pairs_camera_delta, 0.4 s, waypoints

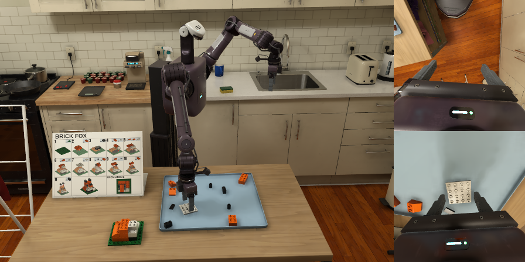R -38 312 1524, 1 90 44, 37 41 -84, 70. L 412 -250 1927, 1 89 45, 30 -43 85, 110. Base. Camera 993, -2 -90 -44

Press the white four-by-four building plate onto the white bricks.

R: position x=+1 y=+12 z=+6 rotation rx=-0.1 ry=+0.0 rz=+0.0 | L: position x=+0 y=+0 z=+0 rotation rx=+0.0 ry=+0.0 rz=+0.0 | base forward=+0 left=+0 turn_left=+0.0
